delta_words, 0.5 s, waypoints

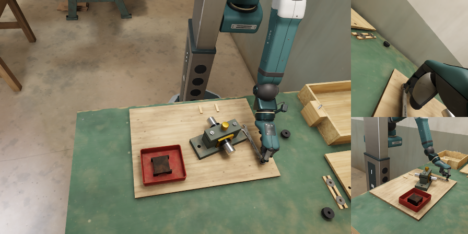R 355 694 322, 0 95 -31, 0 -31 -95, 0, tips 21 44 81, 17 50 125, 6 44 75. Base. Camera 725, 5 82 57, 100 -7 0

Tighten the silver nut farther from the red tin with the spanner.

R left 2 near 8t501501500i500499500m500500501 B500500500
